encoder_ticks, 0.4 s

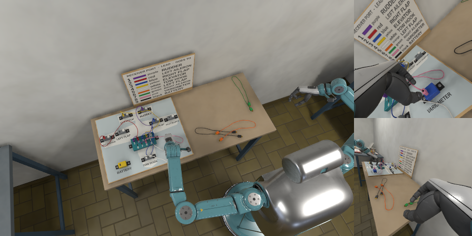R joints 91 75 -58 108 119 -65 8, 473 -252 227, -16 48 -86, 84 53 14, 14, tips 15 26 124, 16 67 125, 6 43 74. L joints 108 86 -92 100 82 -59 16, 518 486 103, 0 0 -100, -100 1 0, 14, tips 15 -26 124, 15 -68 126, 7 -43 74. Torso joints 232. Base. Camera 98 573 1356, 41 -13 -90, -34 -94 -2
3080,2902,1393,3272,3407,1307,2139,14,15,26,124,16,67,125,6,43,74,3275,3029,1003,3185,2980,1379,2225,14,15,-26,124,15,-68,126,7,-43,74,232,0,0,2048

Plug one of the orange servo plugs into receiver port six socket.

3070,2813,1311,3360,3290,1455,2341,14,16,26,124,15,67,125,6,43,74,3340,3016,1080,3144,3125,1267,2087,14,15,-26,125,15,-68,126,7,-43,74,233,0,0,2048
